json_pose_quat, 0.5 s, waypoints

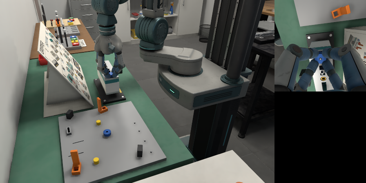R 401 -17 976, 0 -1 -100, 61 -79 0, 18, tips 0 -18 157, 19 0 157, 0 19 157, -18 0 157. Base. Camera 576 738 1359, -30 -79 -53, -93 36 -1
{"arm": {"position": [0.401, -0.017, 0.976], "rotation": [0.002, 0.947, 0.320, -0.002], "gripper": 0.018, "thumb": [0.000, -0.018, 0.157], "index": [0.019, 0.000, 0.157], "middle": [0.000, 0.019, 0.157], "ring": [-0.018, 0.000, 0.157]}, "base": [0.000, 0.000, 0.000]}

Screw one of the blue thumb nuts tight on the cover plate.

{"arm": {"rotation": [0.002, 0.942, 0.337, -0.002], "gripper": 0.024, "thumb": [0.000, -0.021, 0.157], "index": [0.022, 0.000, 0.157], "middle": [0.000, 0.022, 0.157], "ring": [-0.022, 0.000, 0.157]}}
